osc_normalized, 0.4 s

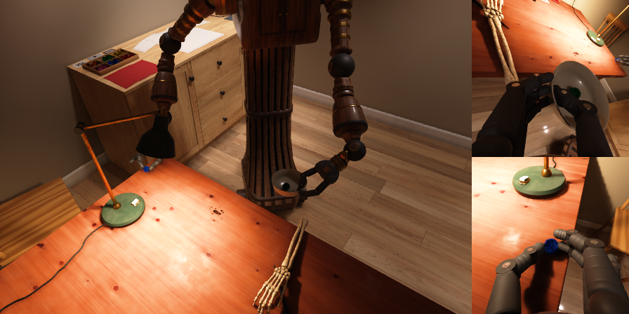R 341 -631 21, 73 -38 -57, -41 -91 8, 20, tips 0 -18 145, 23 14 145, 0 20 147, -23 96 134. L 654 -27 86, 23 -84 -50, -83 -44 36, 0, tips 0 8 144, 23 -4 146, 0 -7 146, -23 -3 145. Camera 1412 -308 955, -75 5 -66, 12 99 -6

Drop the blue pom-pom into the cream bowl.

[-0.004, -0.003, -0.001, 0.000, 0.000, 0.001, 0.92, 0.000, 0.000, 0.000, 0.000, 0.000, 0.000, 0.000, 0.000, 0.000, 0.000, 0.000, 0.000, -0.006, -0.003, -0.001, 0.000, 0.000, 0.001, 1.00, 0.000, 0.000, 0.000, 0.000, 0.000, 0.000, 0.000, 0.000, 0.000, 0.000, 0.000, 0.000]
